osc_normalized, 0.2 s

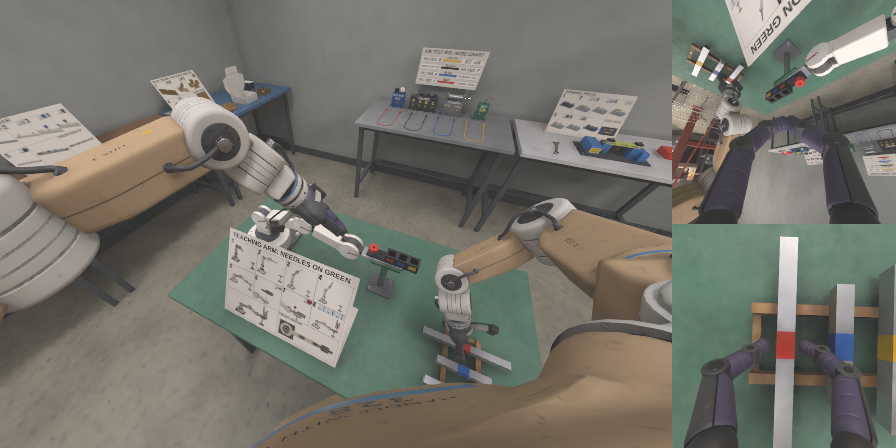R 146 -458 29, -30 -29 -91, -69 72 0, 33, tips 0 -25 146, 0 25 147. L 408 -167 396, 1 -60 -80, 100 4 -3, 0, tips 0 8 146, 0 -1 145. Base. Camera 91 -33 761, 65 -25 -72, -36 -93 0

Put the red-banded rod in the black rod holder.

[-0.002, -0.001, 0.001, 0.000, 0.000, 0.000, 0.50, 0.000, 0.017, -0.003, 0.000, -0.017, 0.000, 0.000, 0.000, 0.000, 0.000, 0.000, 0.000, 1.00, 0.000, 0.000, 0.000, 0.000, 0.000, 0.000, 0.000, 0.000, 0.000]
